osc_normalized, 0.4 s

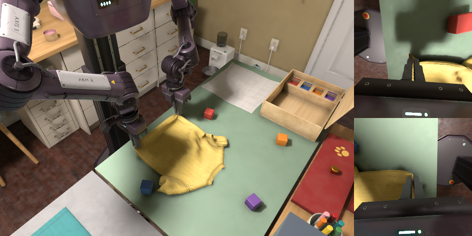R 294 -104 36, 11 1 -99, -98 -13 -11, 5. L 264 120 37, 11 2 -99, 98 14 12, 3. Base. Camera 832 -352 759, -54 44 -72, 64 77 -1

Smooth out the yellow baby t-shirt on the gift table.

[-0.055, -0.010, -0.082, 0.002, 0.037, 0.000, 0.87, -0.054, -0.008, -0.083, 0.000, 0.039, 0.000, 0.98, 0.000, 0.000, 0.000]
